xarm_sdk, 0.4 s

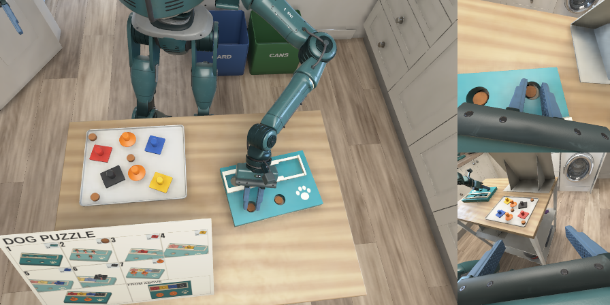R 288 -392 243, 68 53 -51, 62 -79 0, 110. L 623 341 47, 69 1 -73, 2 -100 1, 24. Base. Camera 833 237 876, -41 3 -91, -8 99 7
right.set_servo_cartesian([288.4, -392.1, 243.0, 179.8, -59.1, 38.1])
right.set_gripper_position(850)
left.set_servo_cartesian([622.5, 341.2, 46.6, 179.4, -43.3, 1.5])
left.set_gripper_position(188)
base.move(0.0, 0.0, 0.0)

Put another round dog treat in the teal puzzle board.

right.set_servo_cartesian([288.4, -392.0, 243.0, 179.8, -59.1, 38.1])
left.set_servo_cartesian([608.8, 296.8, 79.5, 179.0, -43.7, 0.4])
base.move(-0.1, 0.0, 0.0)
